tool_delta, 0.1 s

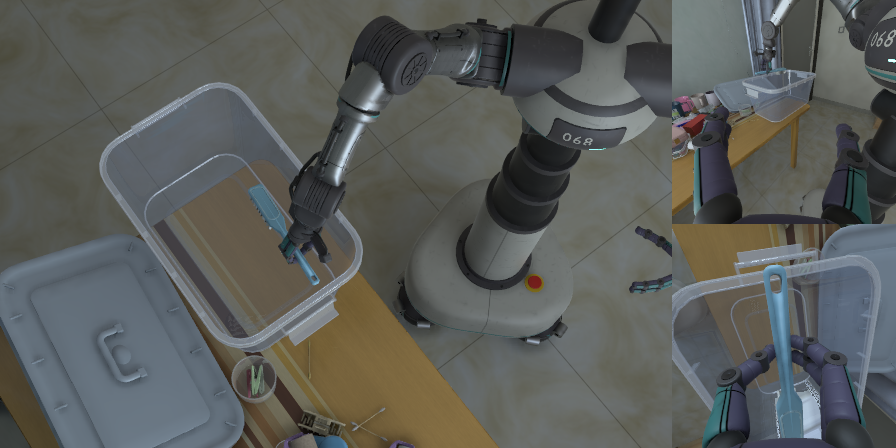R -39 1339 494, -21 96 -19, -83 -28 -49, 8, tips 0 -11 96, 8 9 96, -8 9 97. L 488 1283 467, -97 7 22, 23 11 97, 83, tips 0 50 96, 8 -49 97, -8 -49 97. Camera 1611, 2 93 38, 100 -2 0

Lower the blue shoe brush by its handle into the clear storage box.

R463500536501497505492t500515492i500489495m500488495 L500500500
